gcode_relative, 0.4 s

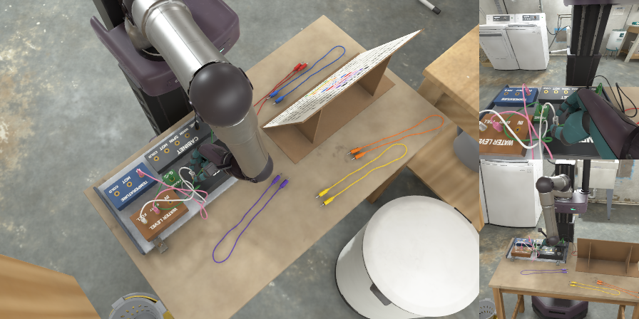R 266 -112 75, -15 -58 -80, -97 25 0, 9, tips 15 29 124, 15 64 125, 6 44 75, -10 40 66, -21 39 59. Base. Camera 696 -234 1149, -33 21 -92, 63 77 -5

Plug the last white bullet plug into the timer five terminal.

G91 G1 X-0.4 Y0.0 Z0.7 A0.0 B0.0 C0.0 S4.3
M100 (thumb) -0.4 5.5 0.1
M100 (index) 0.8 -5.5 0.1
